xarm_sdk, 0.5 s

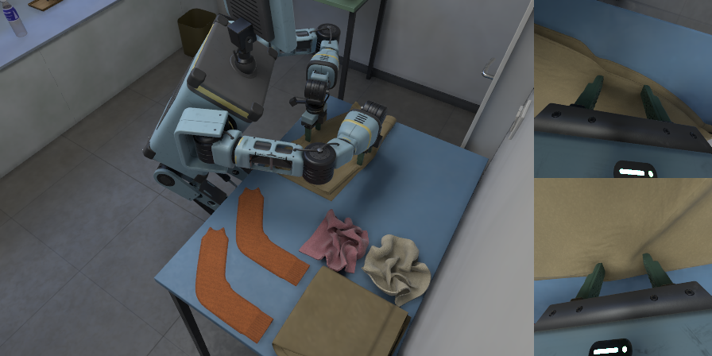R 573 -24 817, 0 0 -100, 41 91 0, 65. L 375 70 817, 1 0 -100, 43 90 0, 65. Base. Camera 420 -1100 1962, -12 62 -77, 99 17 -3
right.set_servo_cartesian([573.5, -24.2, 817.3, -179.9, 0.1, 155.6])
right.set_gripper_position(503)
left.set_servo_cartesian([375.2, 70.1, 816.6, -180.0, 0.6, 154.8])
left.set_gripper_position(500)
base.move(0.0, 0.0, 0.0)

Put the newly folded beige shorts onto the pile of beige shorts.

right.set_servo_cartesian([573.4, -24.2, 813.0, -180.0, 0.2, 155.1])
right.set_gripper_position(456)
left.set_servo_cartesian([375.4, 70.1, 813.1, -179.9, 0.3, 154.8])
left.set_gripper_position(461)
base.move(-0.1, 0.3, 0.0)
